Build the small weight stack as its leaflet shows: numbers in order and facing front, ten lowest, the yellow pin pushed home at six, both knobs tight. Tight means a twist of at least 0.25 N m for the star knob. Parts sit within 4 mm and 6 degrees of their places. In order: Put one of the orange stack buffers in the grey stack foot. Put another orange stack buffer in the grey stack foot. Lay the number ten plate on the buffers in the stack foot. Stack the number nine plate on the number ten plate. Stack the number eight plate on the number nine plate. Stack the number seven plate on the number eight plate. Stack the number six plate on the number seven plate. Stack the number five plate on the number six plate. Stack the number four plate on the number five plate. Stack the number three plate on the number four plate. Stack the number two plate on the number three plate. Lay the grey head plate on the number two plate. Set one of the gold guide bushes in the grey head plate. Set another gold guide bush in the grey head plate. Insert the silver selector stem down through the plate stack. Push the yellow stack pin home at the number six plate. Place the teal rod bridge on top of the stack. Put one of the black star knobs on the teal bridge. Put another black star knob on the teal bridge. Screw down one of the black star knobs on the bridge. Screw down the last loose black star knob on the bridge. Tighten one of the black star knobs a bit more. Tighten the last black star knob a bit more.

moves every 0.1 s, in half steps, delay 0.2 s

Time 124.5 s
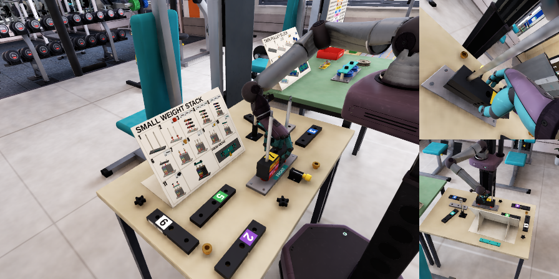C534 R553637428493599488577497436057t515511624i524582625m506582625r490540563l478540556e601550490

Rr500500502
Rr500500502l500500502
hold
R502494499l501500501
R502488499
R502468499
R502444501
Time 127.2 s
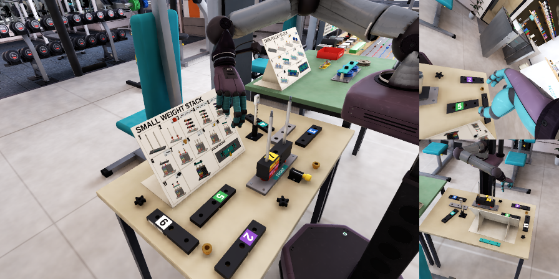C534 R506585395489599495519497402062t515509624i524585625m506585625r490541566l479540559e574518473

R412620435499552502500e431548443
R412622435499552502500e430544432
R412620435499554504500e430544424
R412620435501554504500
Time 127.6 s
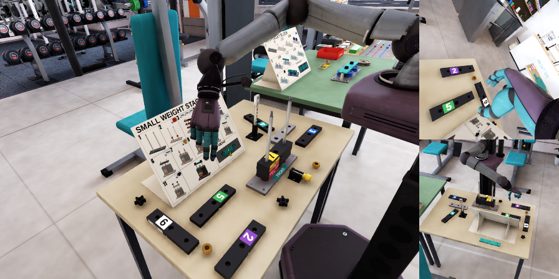C534 R490604384489599498488497401062t515509624i524585625m506585625r490541566l479540559e562526463

R414620436501554502500
R412620435501552502500
R416616439501550502500
R424606445501546504500
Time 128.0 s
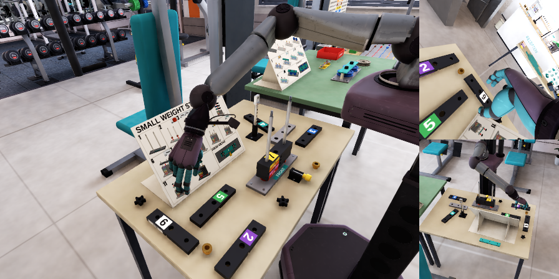C534 R475625373489599502458497409062t515509624i524585625m506585625r490541566l479540559e551533447

R438584455501538504500
R455560467501528504500
R474538480499518502500
hold
